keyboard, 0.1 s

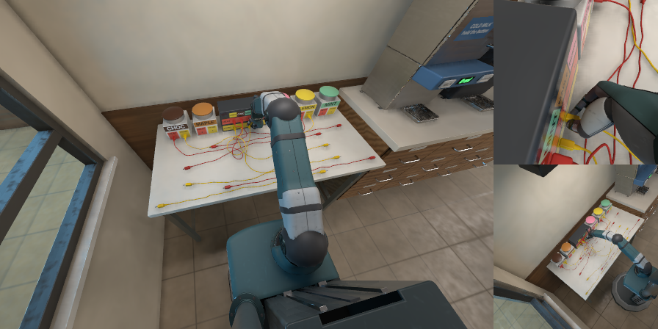R 17 696 787, -62 67 41, 74 67 3, 0, tips 13 37 123, 16 60 124, 7 45 62. Base. Head -12 55. Camera 733, 0 82 58, 100 0 0

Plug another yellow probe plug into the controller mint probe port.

> s1 thumb -1 -2 0 index 0 3 0
